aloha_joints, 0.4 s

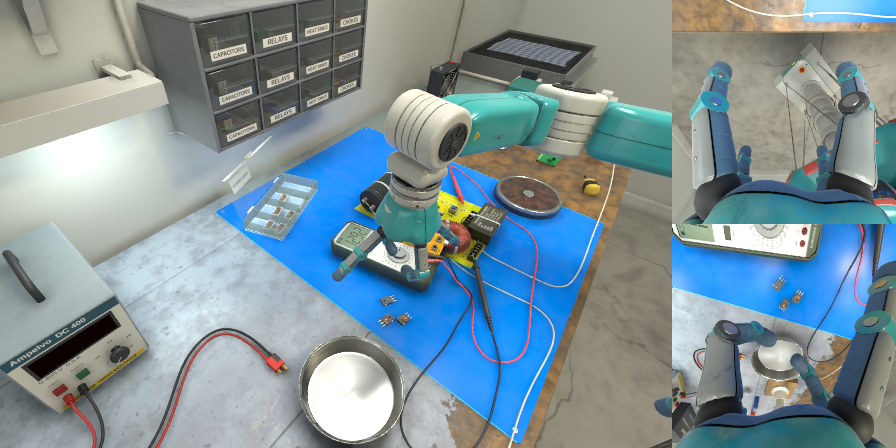R joints 73 59 -52 78 -95 102 107, 544 -349 954, -1 0 -100, -28 96 0, 25, tips 0 -19 111, 97 0 108, 0 19 111, -96 0 109. L joints 112 25 -78 96 -70 84 4, 353 -39 1009, 0 0 -100, 0 -100 0, 126, tips 0 73 123, 73 0 123, 0 -73 123, -73 0 123. Torso joints 393. Camera 678 -16 1338, -9 -74 -67, -100 9 3
[1.948, 0.430, -1.363, 1.679, -1.224, 1.473, 0.064, 1.00, 0.000, 0.073, 0.123, 0.073, 0.000, 0.123, 0.000, -0.073, 0.123, -0.073, 0.000, 0.123, 1.270, 1.028, -0.907, 1.361, -1.656, 1.774, 1.861, 0.20, 0.000, -0.019, 0.111, 0.097, 0.000, 0.108, 0.000, 0.019, 0.111, -0.096, 0.000, 0.109, 0.393]

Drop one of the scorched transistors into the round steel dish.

[1.959, 0.434, -1.335, 1.685, -1.231, 1.498, 0.080, 1.00, 0.000, 0.073, 0.123, 0.073, 0.000, 0.123, 0.000, -0.073, 0.123, -0.073, 0.000, 0.123, 1.291, 1.046, -0.902, 1.382, -1.644, 1.782, 1.864, 0.20, 0.000, -0.020, 0.112, 0.097, 0.000, 0.108, 0.000, 0.020, 0.111, -0.096, 0.000, 0.109, 0.354]
